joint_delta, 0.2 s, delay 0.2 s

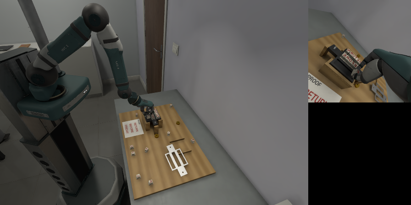R joints -25 46 129 -36 -7, 481 205 132, 10 -3 -99, 86 50 7, 5, tips 15 32 125, 15 61 125, 6 43 71. Torso joints 790. Base. Camera 667 -475 773, -17 77 -61, 98 22 1

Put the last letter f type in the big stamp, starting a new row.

R496510498492504495t500503499i500497499m500500500 B500500500
